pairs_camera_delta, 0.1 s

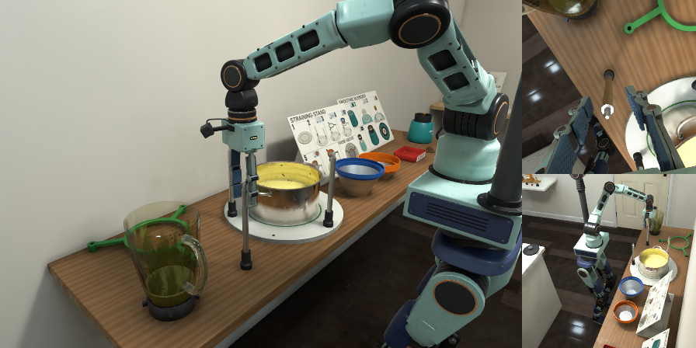R -41 49 862, 0 93 37, -55 -30 78, 55. Base. Camera 564, 0 -93 -37

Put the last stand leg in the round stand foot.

position x=+0 y=+37 z=+15 rotation rx=+0.1 ry=-0.1 rz=+0.3 | base forward=+0 left=+0 turn_left=+0.0
